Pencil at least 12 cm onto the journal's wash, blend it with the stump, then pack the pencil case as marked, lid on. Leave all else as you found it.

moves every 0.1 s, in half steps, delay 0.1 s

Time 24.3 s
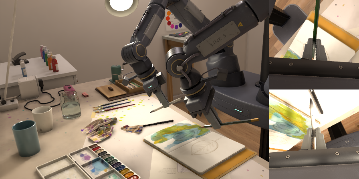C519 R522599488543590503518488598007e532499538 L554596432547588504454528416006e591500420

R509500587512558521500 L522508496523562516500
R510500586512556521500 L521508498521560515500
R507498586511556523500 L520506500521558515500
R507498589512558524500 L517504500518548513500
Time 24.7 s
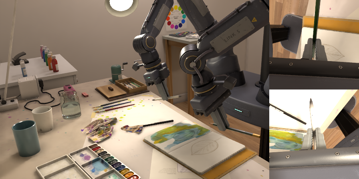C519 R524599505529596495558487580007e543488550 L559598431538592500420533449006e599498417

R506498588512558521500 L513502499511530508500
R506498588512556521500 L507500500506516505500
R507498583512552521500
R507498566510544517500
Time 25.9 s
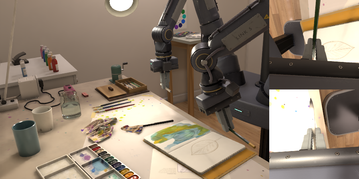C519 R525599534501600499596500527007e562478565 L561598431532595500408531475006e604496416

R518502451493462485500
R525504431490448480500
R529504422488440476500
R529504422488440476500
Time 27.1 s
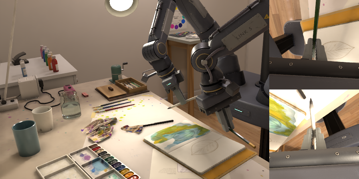C519 R540601492546589505511488599007e537494540 L561598431532595500408531474006e604496416

R523504438488446479500
R520508445488452482500
R513516465494468488500
R508522481497482493500
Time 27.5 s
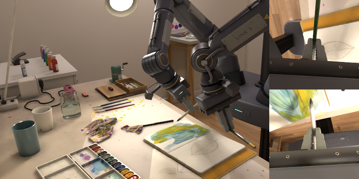C519 R545603477555582519468499595007e531508524 L561598431532595500408531475006e604496416

R504522495
R502516501
R500508503
hold
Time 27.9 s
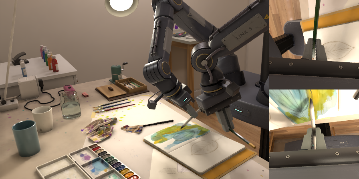C519 R545607476555581522464500593007e530510522 L561598431532595500408531475006e604496416

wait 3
R500500503
hold
hold
R502500501
R502502501
hold
hold
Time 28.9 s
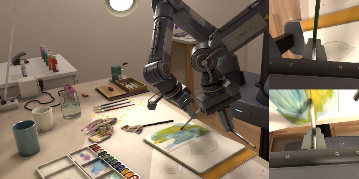C519 R545607476555581522464500593007e530510522 L561598431532595500408531475006e604496416

R497500500
R494500498
R488500496
R482500494
R477500494
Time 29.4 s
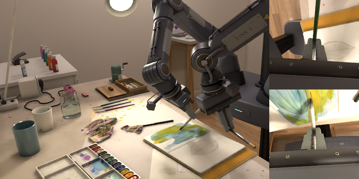C519 R544607475555581522464500593007e530511521 L561598431532595500408531475006e604496416

R477500494
R480500493
R480500493499500502500
R480500493
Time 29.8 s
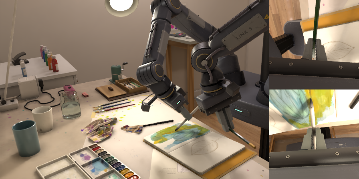C519 R539607474555581522464500593007e528513521 L561598431532595500408531475006e604496416

R479500492
R479498492
R480500493
R482500494
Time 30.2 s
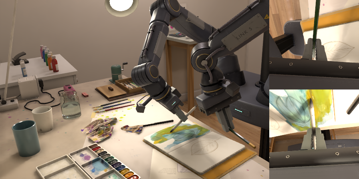C519 R535607472555581521464500593007e528516519 L561598431532595500408531475006e604496416

R480500493
R480500493
R479500495
R479500495
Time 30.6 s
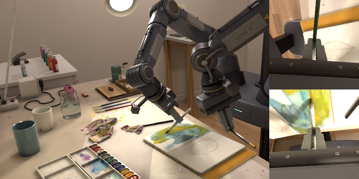C519 R531607470555581521464500593007e527518518 L561598431532595500408531475006e604496416

R480500493
R480500493
R479500495
R479500495
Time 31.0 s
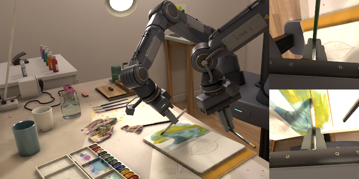C519 R526607468555581521464500593007e526521517 L561598431532595500408531475006e604496416

R480500493
R480500493
R480500493
R486500495
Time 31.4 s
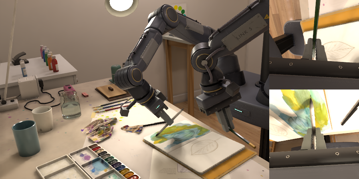C519 R522607467555581521464500593007e525524515 L561598431532595500408531475006e604496416

R490500497
hold
hold
hold
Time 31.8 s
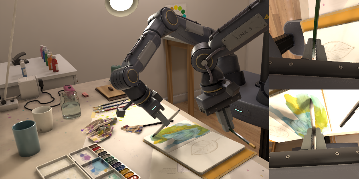C519 R519608466555581521464500593007e525527514 L561598431532595500408531475006e604496416

R502488501
R502474504 L502498501498500499500
R503458512500508503500
R506456526503518507500 L500498503
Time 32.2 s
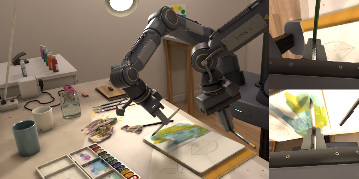C519 R519605466555581521464500593007e525525514 L561598431532595500408531474006e604496416

R508468547506532512500
R510484569510546517500
R510494581510556520500
R510498586511558523500
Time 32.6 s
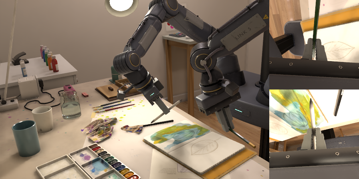C519 R521599474551585514485494599007e527511525 L561598431532595499408531474006e604496416

R508498585511558523500
R508498585511558523500
R508498585512558521500
R509500587512558521500
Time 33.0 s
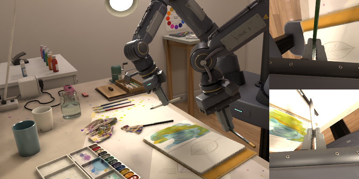C519 R522599492540592500528487595007e535496541 L561598431532595499408531474006e604496416

R509500587511558523500
R509498587511558523500
R507498589511558523500
R506498591512558521500
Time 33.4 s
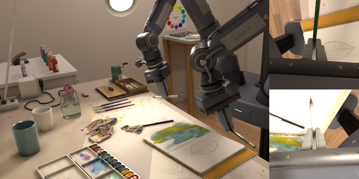C519 R524599509524597494566488574007e547485552 L561598431532595499408531474006e604497416

R507498589512558521500
R508498585512556521500
R507498566510542517500
R503498547506530512500
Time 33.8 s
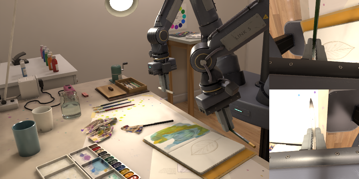C519 R525599527507600495591496540007e559479562 L561598431532595499408531474006e604497416

R501498523504514505500
hold
R502500501502500501500
hold
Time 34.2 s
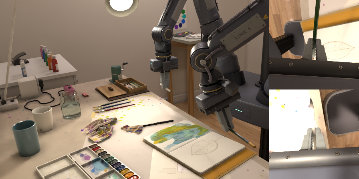C519 R525599534501600498596500527007e563478565 L561598431532595499408531474006e604497416

hold
hold
B499497500
B497491501
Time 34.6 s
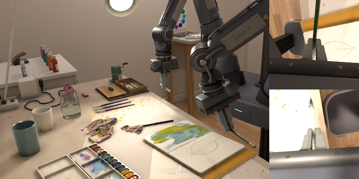C519 R525599534500600498596500527007e563478564 L561598431532595499408531474006e604497416

B494484503
B491477504
L500498503 B489471504
B487464505
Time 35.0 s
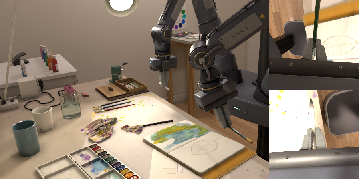C519 R525599540500600499596500528007e562478570 L562598438532595500409531474006e604496422

B485458507
B483454507
B481448508
B480444508
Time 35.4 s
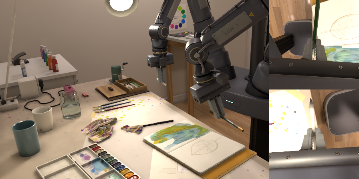C519 R523599558500600498595500530007e560478587 L562598456532595500409531472006e604497439

B478440509
B477437510
B476435510
B475431511
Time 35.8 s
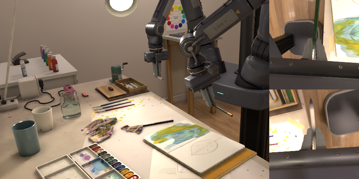C519 R520599582500600498595500533007e556478611 L561598481532595501410531469006e604497465

R500498503 B475430511
B474428511
B474429510
B474428511
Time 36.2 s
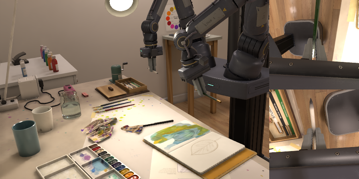C519 R515599610501600498593500535007e551478640 L560598510532595502411531467006e604497495

B475429511
B475431511
B476434510
B477438509
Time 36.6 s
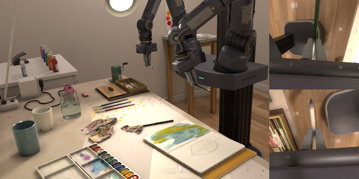C519 R510599637501600498592500538007e544478669 L558598540532595503412531464006e602497526

B478440509
B480444509
B482449508
B483453507
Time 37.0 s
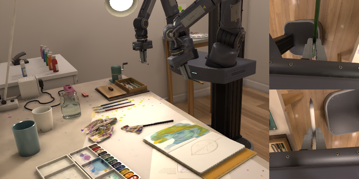C519 R505599660501600498591500541007e538478693 L555598564532595504413531462006e599497551

B485459506
B487466505
B489472504
B492478503
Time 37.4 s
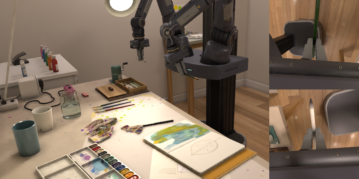C519 R501599675501600498591500542007e534478710 L553598580532595504414531460006e597497570

B495484502
B497491502
hold
hold
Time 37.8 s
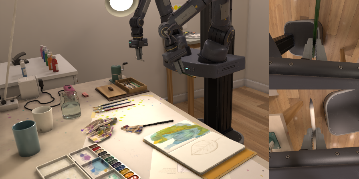C519 R500599681501600498590500543007e532478717 L552598585532595505414531460006e596497577

hold
hold
hold
R503502482 L483502510
R505508459 L462504519
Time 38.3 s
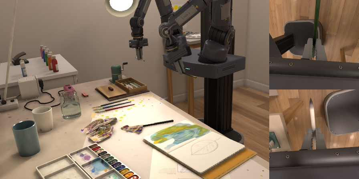C519 R500599680501600498590500543007e532478717 L552598585532595505414531460006e597497577

R505514425 L432508533
R508518403 L411512542
R511520389 L399514548
R511520389497498500500 L395514550
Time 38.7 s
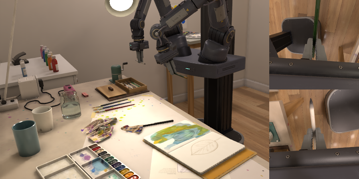C519 R501602663501600499590500543007e528481699 L537601592532595505414531460006e580504577

R509516413 L396514549500498503500
R506510443 L398514550
R503504472 L397514551
L398514550500500500500
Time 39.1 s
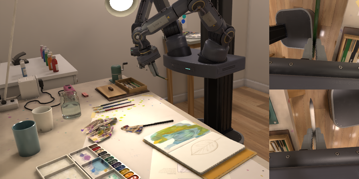C519 R502605648501600498590500544007e528484689 L517603601532595505414531459006e566511581

R502498501 L395514550
L401512545
L422510537
L449506523
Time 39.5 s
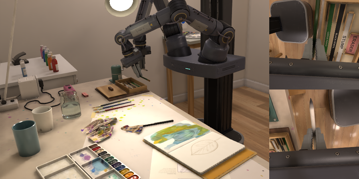C519 R502605647500600498590501544007e528484689 L496606611532594506414532459006e548523592

L475502511
hold
hold
hold
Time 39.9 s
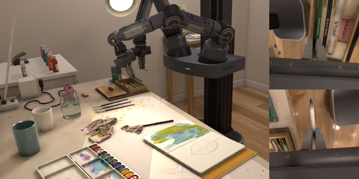C519 R502605647501600498590501544007e528484689 L488607615532595505414531459006e543528598

L503498500500498500500
hold
R501498498
hold
hold
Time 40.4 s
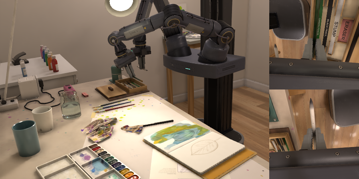C519 R502605647501600498590501544007e528484689 L489607614532595506415531458006e543528597

R502500501
hold
L502500501
L502506501
L500514500
L500524500
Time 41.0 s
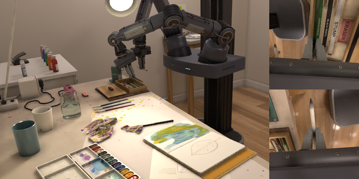C519 R502605647501600498590500544007e528484688 L488608614532595506415531458006e543528597

L500532500
L503528502
L506522502
L506514502e500512493
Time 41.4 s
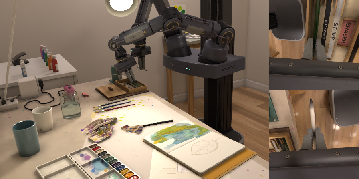C519 R502605647501600498590500544007e528484689 L489614615532595506415531458006e542531597

L503508502500500500510
L502502501500500500506
hold
hold
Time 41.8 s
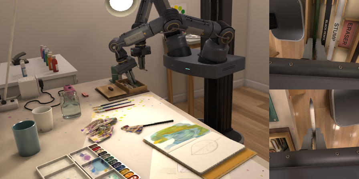C519 R502605647501600498590500544007e528485689 L489616615532595506415531458010e542533596

hold
hold
hold
hold
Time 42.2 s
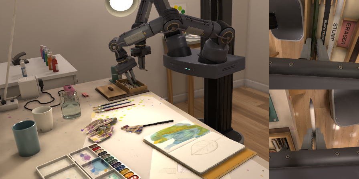C519 R502605647501600498590501544007e528485689 L489616615532595506415531458013e542532596

hold
hold
hold
hold
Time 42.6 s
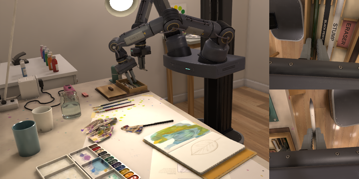C519 R502605647501600498590501544007e528485689 L489616615532595506415531458013e542533596

hold
L502488501
L501474498
L504456495499498502500
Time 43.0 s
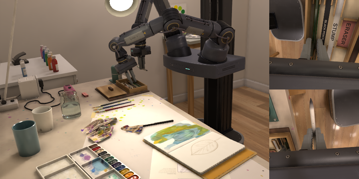C519 R502605647501600498590500544007e528485689 L489614615532595506415531458012e542532596

L511446488499494504515
L531452471496486509500
L555468451495480514500
L570482440493474517500
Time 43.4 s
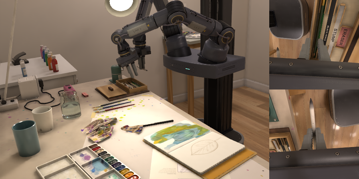C519 R502605647501600498590500544007e528484689 L493605610527596505416526452024e548524593

L573486432492472519500
L558486423492472519500
R502498497 L540486413492472519500e575464460
R506500475 L524488409493470517500
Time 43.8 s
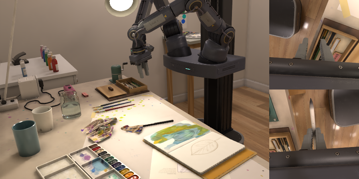C519 R502605647501600498590500544007e528485689 L506602595513599504425512435027e566510583

R512500449 L518488410493468517500
R518500424 L527490431493462513500
R519500408 L547490455494454508500
R499500408 L568494485496448505500
